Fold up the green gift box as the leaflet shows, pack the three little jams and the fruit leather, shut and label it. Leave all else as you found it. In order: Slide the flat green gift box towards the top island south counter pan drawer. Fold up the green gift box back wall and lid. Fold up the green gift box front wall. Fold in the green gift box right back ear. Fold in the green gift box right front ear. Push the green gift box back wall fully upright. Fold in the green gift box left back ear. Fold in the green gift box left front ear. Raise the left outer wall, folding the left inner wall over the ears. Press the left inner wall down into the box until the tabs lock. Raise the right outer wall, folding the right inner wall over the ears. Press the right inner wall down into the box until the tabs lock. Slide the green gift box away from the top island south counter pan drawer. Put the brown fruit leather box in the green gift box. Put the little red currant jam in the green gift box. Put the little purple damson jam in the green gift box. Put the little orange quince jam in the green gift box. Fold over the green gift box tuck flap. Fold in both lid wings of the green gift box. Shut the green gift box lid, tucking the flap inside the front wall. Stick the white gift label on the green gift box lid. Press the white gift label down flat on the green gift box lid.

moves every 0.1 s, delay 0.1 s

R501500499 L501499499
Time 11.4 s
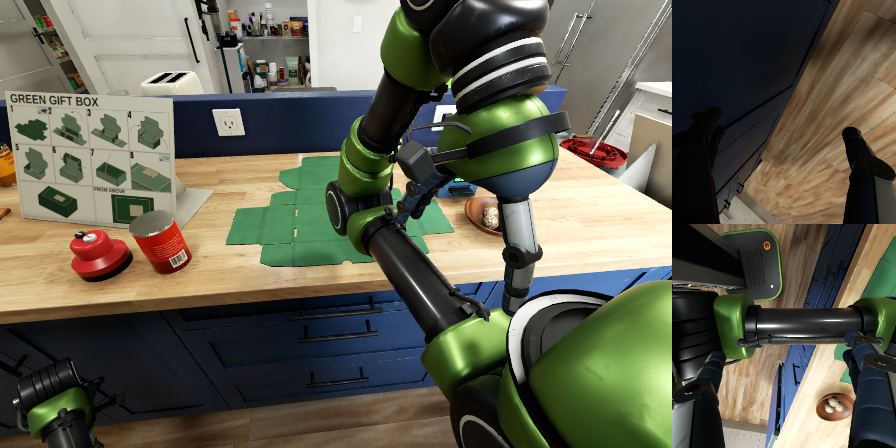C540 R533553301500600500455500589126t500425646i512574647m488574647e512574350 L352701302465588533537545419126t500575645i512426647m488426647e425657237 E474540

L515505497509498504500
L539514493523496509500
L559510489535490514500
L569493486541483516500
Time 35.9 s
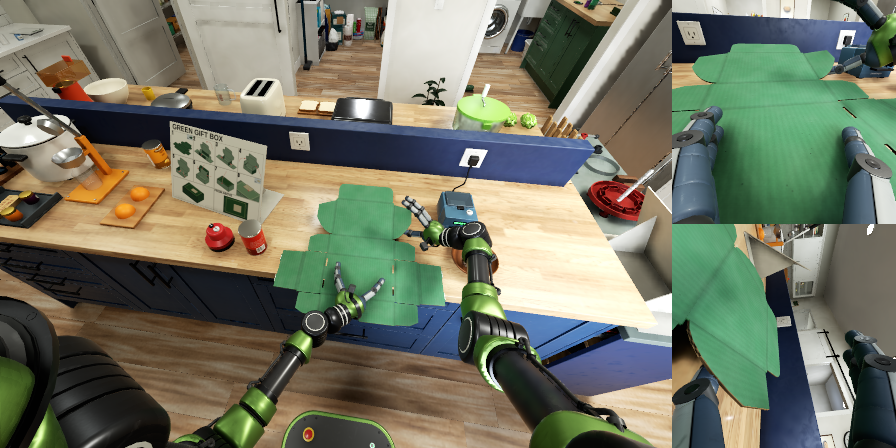C550 R557674403419494558505400496126t500424645i512574647m488574647e577639291 L520696359528518594595507470126t500575646i512426647m488425646e445659241 E508550

R500465483502477503500
R500467480501476502500 Lm500504501
R498470476500477500500t500504501
R496473473499479499500
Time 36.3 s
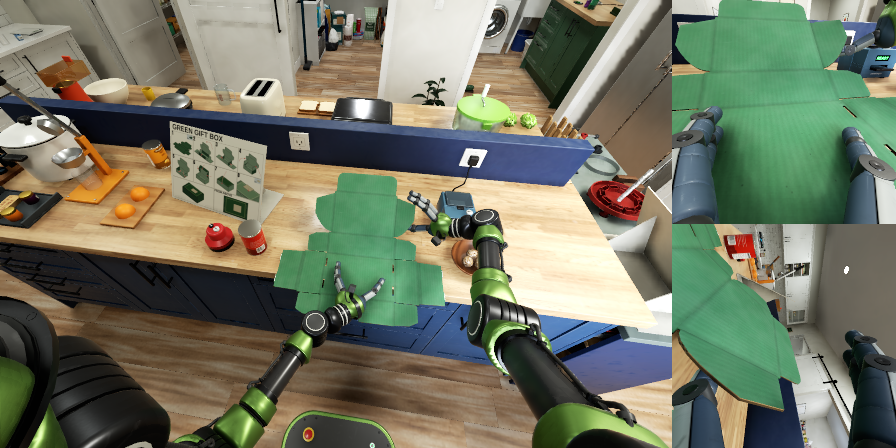C550 R557663397407489536511401495126t500424645i512574647m488574647e582632297 L520696359528518594595508470126t500575645i512426647m488425646e445659241 E508550

R493477469499484498500t500504502 Lm500504502
R491480466499489496500 Lm500504502
R488485462498496494500t500504502
R486489460498501492500 Lm500505502
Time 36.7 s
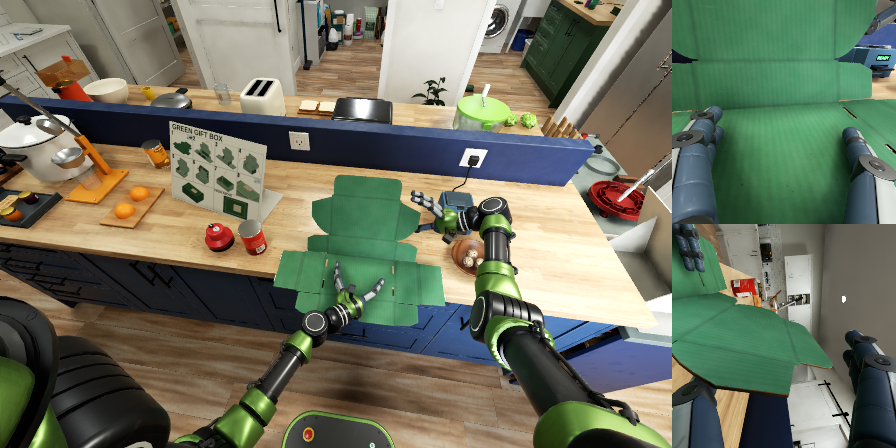C550 R555654387402491517509400498126t500424645i512574647m488574647e582633296 L520697359528518594595507470126t500575645i512426647m488425646e445659241 E508550

R483494461497507491500
R482497463497513490500
R482500466496517490500
R483502469496520489500 Lm500505502
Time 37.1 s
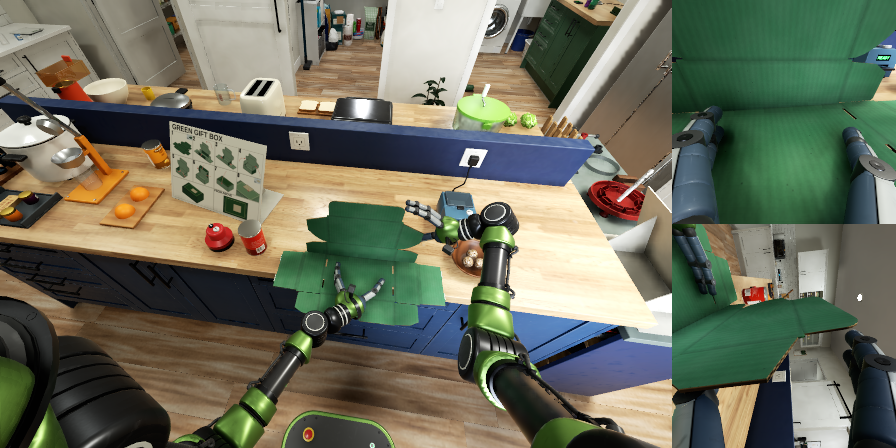C550 R551652374403503523497400501126t500427646i512574647m488574647e576646281 L520697359528518594595507470126t500575645i512426647m488426646e445659241 E508550

R484505474495521489500t500500501
R485507477495521490500t500499500
R485510479494521491500
R486513479494521491500t500499499
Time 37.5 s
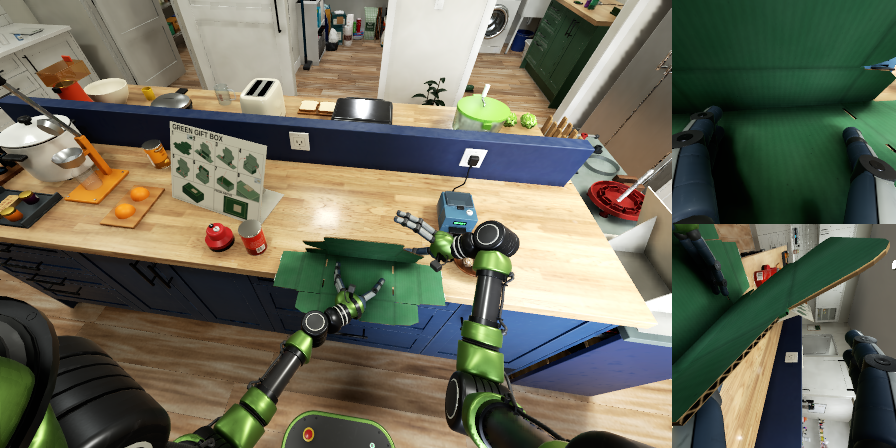C550 R546654366412517545485402508126t500427647i512574647m488574647e568655264 L520697360528518594595507470126t500575645i512426647m488426646e445659242 E508550

R487518479493522491500t500498499 Lm500505502
R489521479493521492500
R492516485495515495500t500497499 Lt500500501
hold
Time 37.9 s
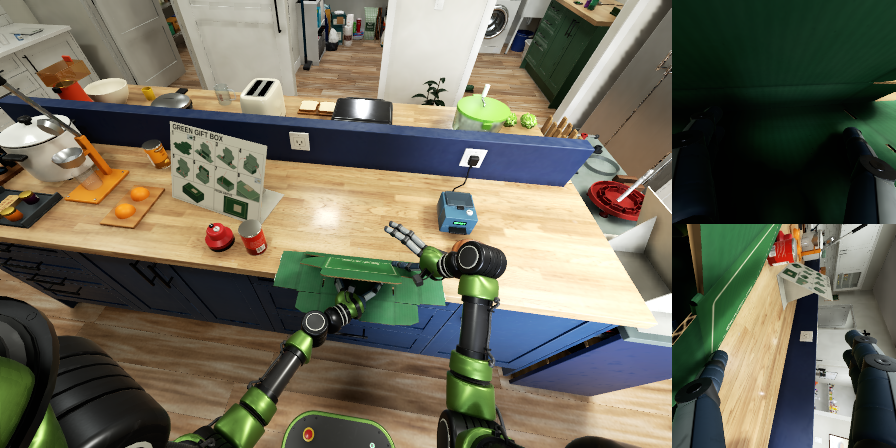C550 R542660359429530564477405520126t500427646i512574647m488574647e562659249 L520697360528518594595507470126t500576645i512426647m488426646e445659242 E508550

Rt500497498
Rt500496498 L500506499m500504502
Rt500495498 Lt500499500
Rt500495498
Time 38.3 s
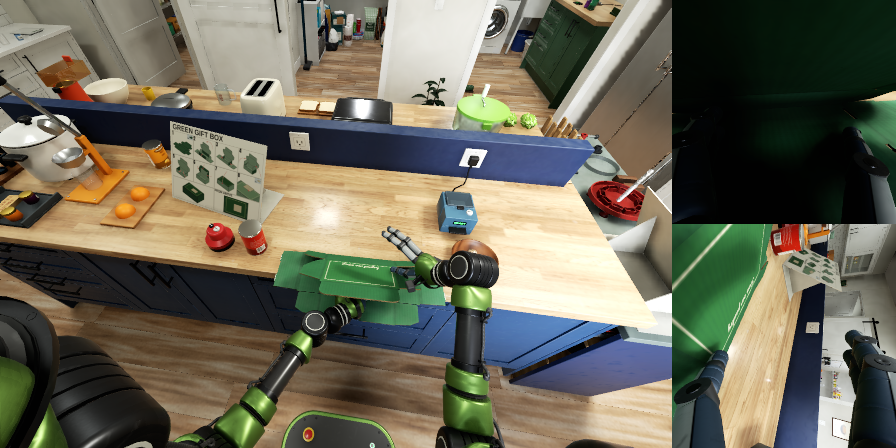C550 R541662358434533568477406523126t500428646i512574647m488574647e561659245 L520697360528518594595507470126t500576646i512426647m488426647e445659242 E508550

Rt500495498
Rt500494497 Lt500499500
R500501500499500500500 Lm500505502
Lt500499500
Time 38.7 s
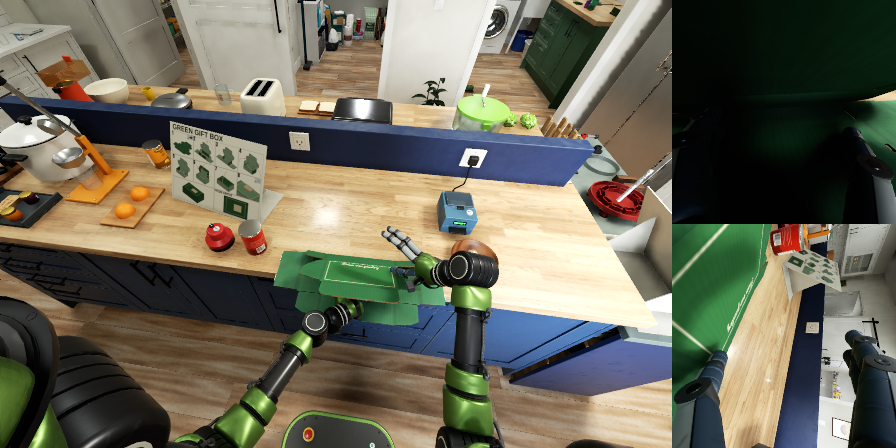C550 R541662358434533568477405523126t500427646i512574647m488574647e561659245 L520697360528518594595507470126t500575646i512426647m488426647e445659242 E508550

Rt500494497
Rt500493497 Lt500499500
hold
R501501499
hold
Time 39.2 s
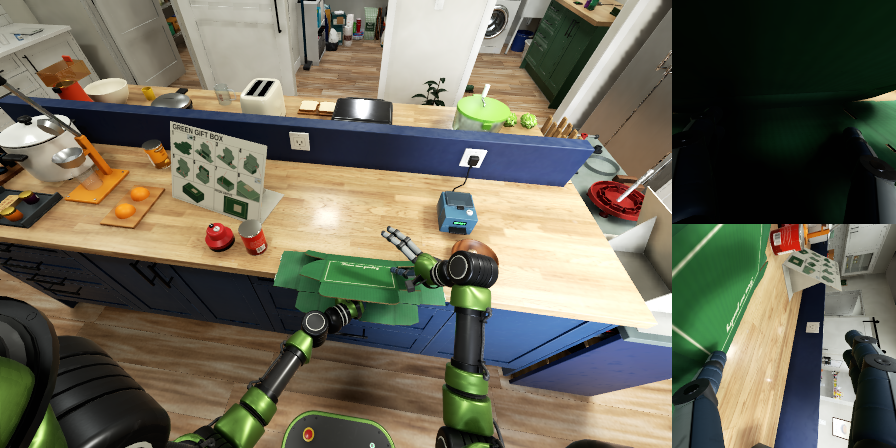C550 R541662358435533568477406523126t500426646i512574647m488574647e561659245 L520697360528518594595507470126t500575645i512426647m488426647e445659242 E508550

hold
Rt500493497
Lt500499501
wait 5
Lm500505501
Lt500498500
hold
Lt500498501
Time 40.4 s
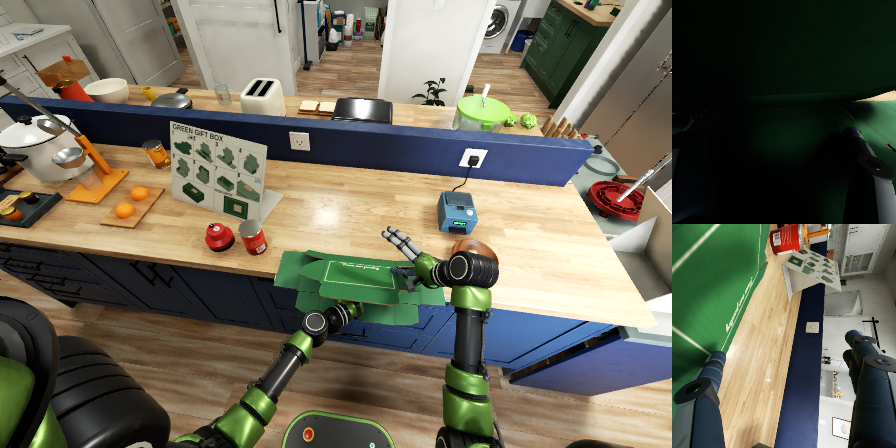C550 R541662358434533568477405523126t500425646i512574647m488574647e561659245 L520697360528518594595507470126t500575645i512426647m488426646e445659242 E508550

Lm500505502
hold
hold
Rt500493496
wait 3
Lm500505503
Rt500493497
hold
hold
